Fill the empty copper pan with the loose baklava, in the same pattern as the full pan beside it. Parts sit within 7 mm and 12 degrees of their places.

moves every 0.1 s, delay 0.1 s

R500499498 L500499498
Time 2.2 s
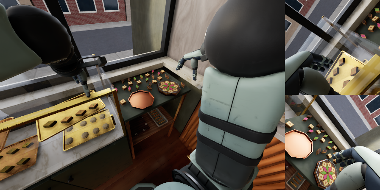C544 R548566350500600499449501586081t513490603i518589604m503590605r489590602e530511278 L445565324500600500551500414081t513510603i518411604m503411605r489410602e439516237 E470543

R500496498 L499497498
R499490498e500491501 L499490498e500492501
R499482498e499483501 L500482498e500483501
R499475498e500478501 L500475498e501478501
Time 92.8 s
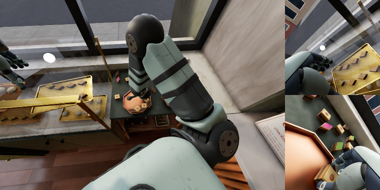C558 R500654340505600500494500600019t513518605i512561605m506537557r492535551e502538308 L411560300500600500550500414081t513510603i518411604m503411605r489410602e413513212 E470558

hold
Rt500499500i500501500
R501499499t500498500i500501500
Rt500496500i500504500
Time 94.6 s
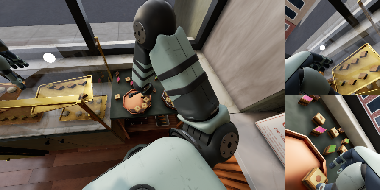C558 R503647342505600500490501599021t513516604i513562605m506537562r492534555e507532307 L411560300501600500550500414081t513510603i518411604m503411605r489410602e414513212 E470558

R535494532500484500500t500499500i500501500m500500501r500500501
R539497537500483500500
R542499539499482501500i500501500
R541500538499481501500
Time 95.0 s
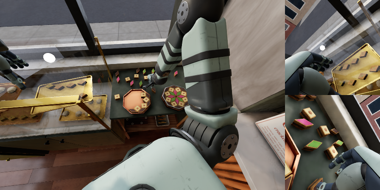C558 R516645356504600501469500595021t513516604i513562605m505537562r492534556e532528316 L411560300501600500550500414081t513510603i518411604m503411605r489410602e413513212 E470558

R540500538500480501500
R539501538500481500500
R539503537500481500500
R537505536500481501500
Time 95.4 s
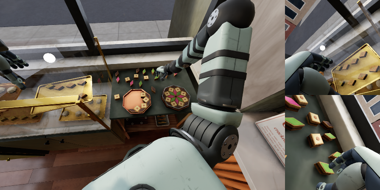C558 R532645373502600501444500583022t513516604i513563605m506537562r492534556e555534321 L411560300500600500550500414081t513510603i518411604m503411605r489410602e413513212 E470558

R533507532500482501500
R528507527499482500500
R520506519499484500500
R512504511500487501500
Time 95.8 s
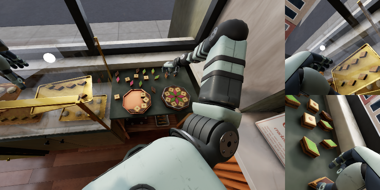C558 R545648386501600500424501565022t513516604i513563605m506537562r492534556e565547325 L411560300500600500550500414081t513510603i518411604m503411605r489410602e413513211 E470558

R506502505501492501500
hold
R500498499
hold
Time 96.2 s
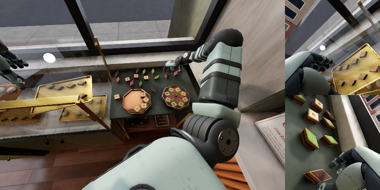C558 R547650389500600500418499557022t513516604i513563605m506537562r492534556e568554327 L411560300500600500550500414081t513510603i518411604m503411605r489410602e413513211 E470558

hold
hold
R499499499
R498499498
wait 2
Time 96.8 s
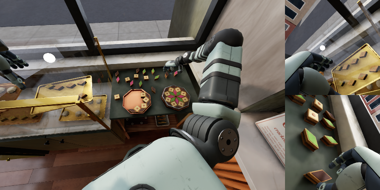C558 R547650388500600500418499557022t513516604i513563605m506537562r492534556e568554327 L411560300500600500550500414081t513510603i518411604m503411605r489410602e413513211 E470558

hold
R499505498
R499511498t500502500i500498500
R500511498t500505500i500495500
R500506499
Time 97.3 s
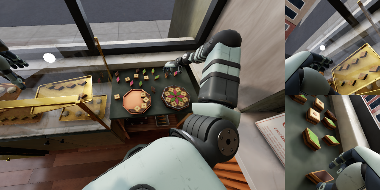C558 R547652388500600500418499557021t513516604i513563605m506537562r492534556e568555328 L411560300500600500550500414081t513510603i518411604m503411605r489410602e413513212 E470558

Rt500505500i500495500
Rt500504500i500495500
Rt500504500i500495500
R500499498t500504500i500495500
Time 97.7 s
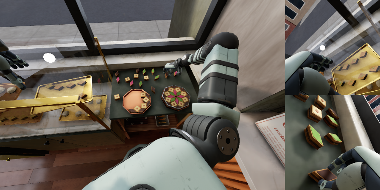C558 R547654388500600500418499557013t513521604i513557605m506537562r492534556e567557328 L411560300500600500550500414081t513510603i518411604m503411605r489410602e413513211 E470558

R500498498t500502499i500497499r500500499
R500495498t500504499i501496499m500500498r500500498
R499490498500499499500t500506499i501494499m500500497r500500497
R498483497500497499500
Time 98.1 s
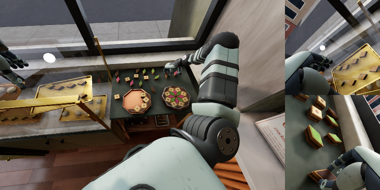C558 R547653388500600500418499557011t513522604i513555605m506537562r492534555e568556328 L411560300500600500550500414081t513510603i518411604m503411605r489410602e413513211 E470558

R496479495500495500500m500500497r500500498
R491479492500490500500
R486481488500485500500
R480487484499482500500m500500499r500501499
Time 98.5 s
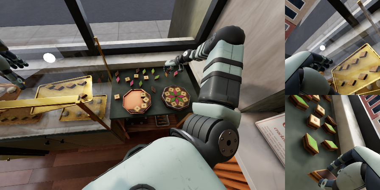C558 R545646387500600500414500550010t513523605i513555606m506537558r492534552e567551326 L411560300500600500550500414081t513510603i518411604m503411605r489410602e413513212 E470558

R475492480499481500500
R471496476500481500500
R470498475500481500500
R470498475500481500500
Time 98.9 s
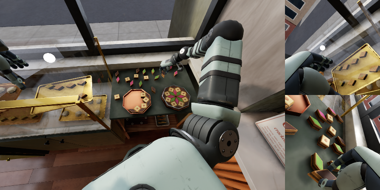C558 R536642379500600500403500526010t513523605i513555606m506537558r492535551e562547326 L411560300500600500550500414081t513510603i518411604m503411605r489410602e413513211 E470558

R470499475500481500500
R470499475500481500500
R470499475500481500500
R470499475500481500500
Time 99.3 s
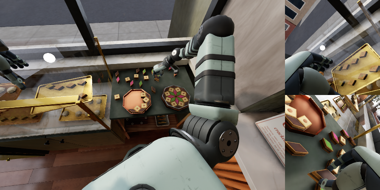C558 R524642369500600500400500498010t513523605i513555606m506537558r492535551e553545327 L411560300500600500550500414081t513510603i518411604m503411605r489410602e413513212 E470558

R471499475500481500500
R471499475500481500500
R470499475500481500500
R471501476500481500500
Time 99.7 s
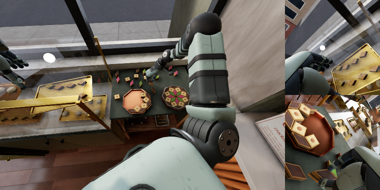C558 R512642359500600500404500470010t513523605i513555606m506537558r492535551e543543327 L411560300500600500550500414081t513510603i518411604m503411605r489410602e413513212 E470558

R474502477500481500500
R477504481500481500500
R482506485500482500500
R488506489500485500500
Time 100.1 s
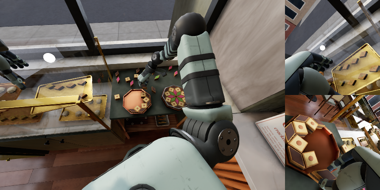C558 R501643350500600500416500445010t513523605i513555606m506537558r492535551e533544326 L411560300500600500550500414081t513510603i518411604m503411605r489410602e413513212 E470558

R494503494500489500500
R498502496500494500500
hold
hold
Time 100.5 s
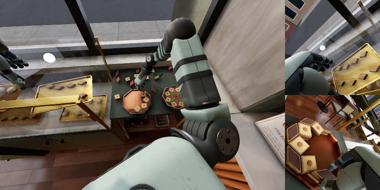C558 R497645347500600500427500432010t513523605i513555606m506537558r492535551e529547327 L411560300500600500550500414081t513510603i518411604m503411605r489410602e413513211 E470558

hold
R500499499
hold
R500501500499499501500
R501503500498498501500
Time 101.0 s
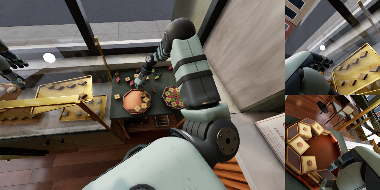C558 R497646347500600500427500432010t513523605i513555606m506537558r492535551e529547327 L411560300500600500550500414081t513510603i518411604m503411605r489410602e413513211 E470558

R500506499499498501500
R499508498
R500510498500499500500
R500510498
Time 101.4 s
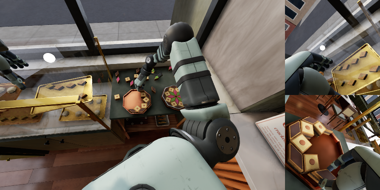C558 R497649347499600498429498430010t513523605i513555606m506537558r492535551e529550328 L411560300500600500550500414081t513510603i518411604m503411605r489410602e413513211 E470558

R501508499500501500500
R502506500500502500500
R502503501501502500500
R502501500501502500500t500504499i500496499
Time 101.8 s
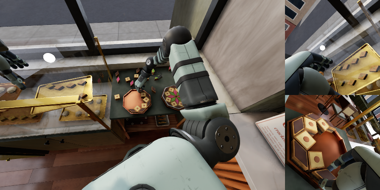C558 R497652347499600498428498431010t513523605i513555606m506537558r492535551e529553329 L411560300500600500550500414081t513510603i518411604m503411605r489410602e413513211 E470558

R501500499t500501500i500499500
Rt500499500i500501500
hold
Rt500499500i500501500
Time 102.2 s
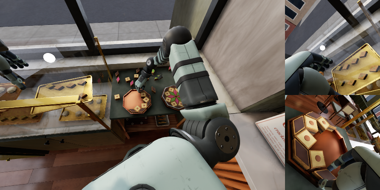C558 R497653348499600499427498432012t513522605i513556606m506537558r492535551e529553329 L411560300500600500550500414081t513510603i518411604m503411605r489410602e413513211 E470558

Rt500499500i500501500
Rt500497500i500503500
Rt500495500i500505500m500500501r500500501
Rt500497500m500500502r500499503
Ri500502499m500500504
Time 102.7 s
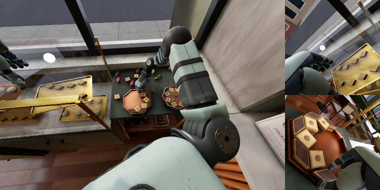C558 R497653348499600499427498432018t513518605i513560606m506537558r492535552e529553329 L411560300500600500550500414081t513510603i518411604m503411605r489410602e413513211 E470558

Rr500499503
Rt500501500
hold
Rm499500501
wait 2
R500494499
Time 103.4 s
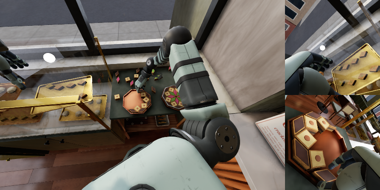C558 R497653348499600499427498432018t513518605i513561605m505537562r492534555e529553329 L411560300500600500550500414081t513510603i518411604m503411605r489410602e413513211 E470558

R501488499t500498499i500501500
R502484504500502500500t500495499i500505500
R504483510500505500500t500493500i500507500
R507486518500510500500
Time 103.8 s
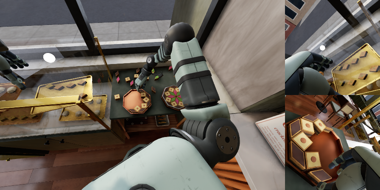C558 R498648349499600499425498433022t513516604i513563605m505537562r492534555e530550329 L411560300500600500550500414081t513510603i518411604m503411605r489410602e413513212 E470558

R510491525500514500500
R512496531500517500500
R513500534500518500500
R513504534501519500500
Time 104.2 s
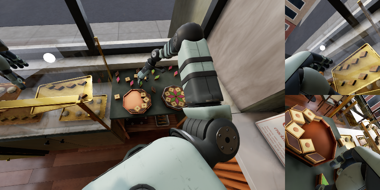C558 R501645361499600499413499450028t513512605i513568605m505537562r492534555e538551330 L411560300500600500550500414081t513510603i518411604m503411605r489410602e413513212 E470558

R512506532501519500500
R510507526501518499500
R508506521501518499500
R505505513501515500500
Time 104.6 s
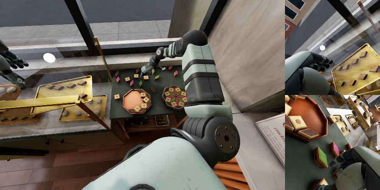C558 R506648374500600500403500475028t513512605i513568605m505537562r492534555e544557332 L411560300500600500550500414081t513510603i518411604m503411605r489410602e413513211 E470558

R503503508501510500500
R501502503500505500500
R500500500500502500500
hold
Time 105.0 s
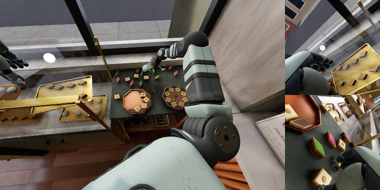C558 R507649377500600500401500488028t513512605i513568605m505537562r492534555e546559332 L411560300500600500550500414081t513510603i518411604m503411605r489410602e413513211 E470558

hold
R500509499
R499517500500499500500t500504500i500498500
R500516500t500507500i500495500
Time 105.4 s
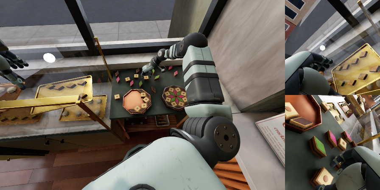C558 R507652378500600500401500488028t513512605i513568605m505537562r492534555e546560333 L411560300500600500550500414081t513510603i518411604m503411605r489410602e413513212 E470558

R500508499
Rt500505500i500495500
Rt500505500i500496500
Ri500496500
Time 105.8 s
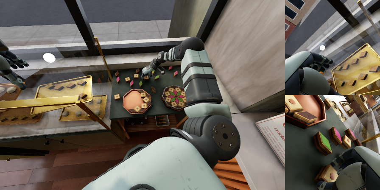C558 R507656377500600500401500487019t513518605i513563605m505537562r492534555e546564333 L411560300500600500550500414081t513510603i518411604m503411605r489410602e413513211 E470558

Rt500503499m500500499
Rt500503499m501500498r500500498
R500495499t500505499i500494499m501500497
R499490499r500500497
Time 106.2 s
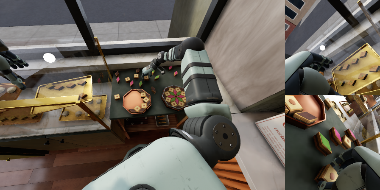C558 R507655378500600500401500487018t513519605i513562605m505537561r492534554e546564333 L411560300500600500550500414081t513510603i518411604m503411605r489410602e413513211 E470558

R499483497501502500500m500500497
R498479493500505500500
R494478489500509500500r500501499e500471492
R491482484500513500500
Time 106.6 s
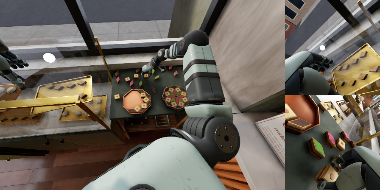C558 R506649376500600500400500492018t512519605i512562605m506537558r492534552e546557332 L411560300500600500550500414081t513510603i518411604m503411605r489410602e413513211 E470558

R488486477500516500500
R486490472500517500500
R484493468500517500500
R483495466500517500500
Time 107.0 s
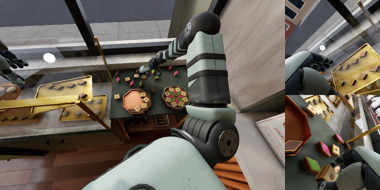C558 R501643367500600500401500516018t512519605i512562605m505537558r492535551e544543327 L411560300500600500550500414081t513510603i518411604m503411605r489410602e413513211 E470558

R482497466500517500500
R483499466500517500500
R483501467500517500500
R484502470500517500500
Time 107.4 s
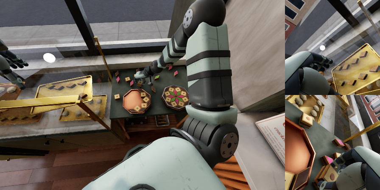C558 R494643353500600500408500540018t512519605i512562605m505537558r492535551e539534321 L411560300500600500550500414081t513510603i518411604m503411605r489410602e413513212 E470558

R486504475500517500500
R489505480501517500500
R493505486501514500500
R496504491500510501500
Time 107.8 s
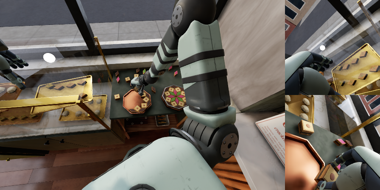C558 R489645344501600500421500561018t512519605i512562605m505537558r492535551e530530317 L411560300500600500550500414081t513510603i518411604m503411605r489410602e413513212 E470558

R499502496
R501501498500502500500
hold
hold
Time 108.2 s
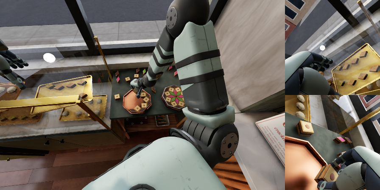C558 R488646342500600500426500567018t512519605i512562605m505537558r492535551e526531316 L411560300500600500550500414081t513510603i518411604m503411605r489410602e413513212 E470558

R500499499
hold
R500501499501499499500
R500505498503499497500
R500508497503499496500
R500509498
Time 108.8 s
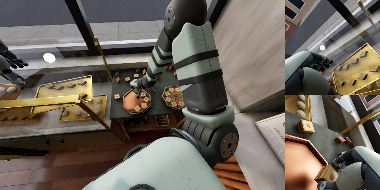C558 R488647342502600502425500566018t512519605i512562605m505537558r492535551e524531316 L411560300500600500550500414081t513510603i518411604m503411605r489410602e413513212 E470558

R500509499
R501511499
R502510500
R502508501
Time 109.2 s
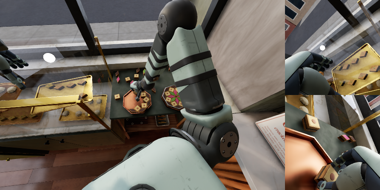C558 R488651342504600503425501566018t512519605i512562605m505537558r492535551e521535318 L411560300500600500550500414081t513510603i518411604m503411605r489410602e413513212 E470558

R502505502
hold
Rt500503500i501498500
R501500499t500501500i500499500
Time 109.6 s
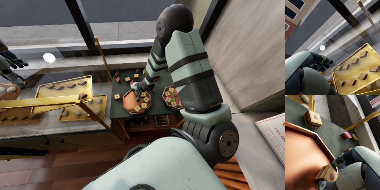C558 R489654343504600503425501566018t512519605i512562605m505537558r492535551e521537319 L411560300500600500550500414081t513510603i518411604m503411605r489410602e413513212 E470558

Rt500499500i500501500
hold
Rt500499500i500501500
Rt500499500i500501500
